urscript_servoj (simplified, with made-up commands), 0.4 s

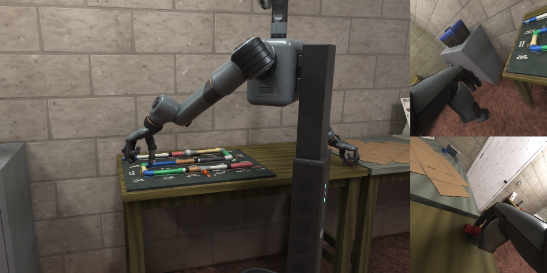R joints 8 80 -119 104 -133 42 43, -223 -422 18, -23 -7 -97, -94 -26 24, 8, tips 17 34 122, 26 69 125, 6 49 122, -13 41 62. L joints -59 82 18 128 30 -31 57, 386 456 184, 0 1 -100, -99 -14 0, 56, tips 16 -11 123, 27 -83 124, 6 -83 124, -13 -40 67. Torso joints 782. Base. Camera -359 1380 543, 46 -86 -23, -88 -47 0
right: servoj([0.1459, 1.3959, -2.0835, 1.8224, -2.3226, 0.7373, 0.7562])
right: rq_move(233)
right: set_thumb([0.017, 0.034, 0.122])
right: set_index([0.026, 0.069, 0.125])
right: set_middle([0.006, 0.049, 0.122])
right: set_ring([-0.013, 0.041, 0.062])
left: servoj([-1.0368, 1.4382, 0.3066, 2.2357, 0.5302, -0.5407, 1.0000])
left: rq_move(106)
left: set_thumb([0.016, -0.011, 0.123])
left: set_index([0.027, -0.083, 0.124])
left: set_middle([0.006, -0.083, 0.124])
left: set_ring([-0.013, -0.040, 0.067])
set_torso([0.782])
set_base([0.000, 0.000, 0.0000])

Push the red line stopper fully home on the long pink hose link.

right: servoj([0.1445, 1.3889, -2.0837, 1.8109, -2.3154, 0.7327, 0.7494])
right: rq_move(253)
right: set_thumb([0.018, 0.047, 0.118])
right: set_index([0.024, 0.057, 0.122])
right: set_middle([0.006, 0.045, 0.121])
right: set_ring([-0.013, 0.042, 0.057])
left: servoj([-1.0408, 1.4349, 0.3110, 2.2401, 0.5284, -0.5432, 0.9993])
left: rq_move(105)
left: set_middle([0.006, -0.084, 0.124])
set_base([0.000, 0.000, -0.0002])
